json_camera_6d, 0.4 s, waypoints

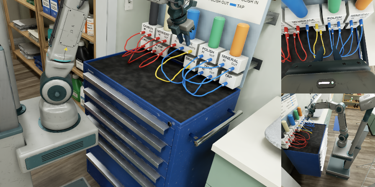R 196 -233 1141, 30 59 75, 67 43 -61, 29. Base. Camera 588, 8 -85 -51
{"arm": {"position": [0.196, -0.233, 1.141], "rotation": [0.676, -0.686, 0.268, 0.672, 0.426, -0.606], "gripper": 0.029}, "base": [0.000, 0.000, 0.000]}

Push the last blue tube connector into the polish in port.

{"arm": {"position": [0.132, -0.247, 1.074], "rotation": [0.678, -0.683, 0.273, 0.673, 0.427, -0.604], "gripper": 0.029}, "base": [0.000, 0.000, 0.000]}
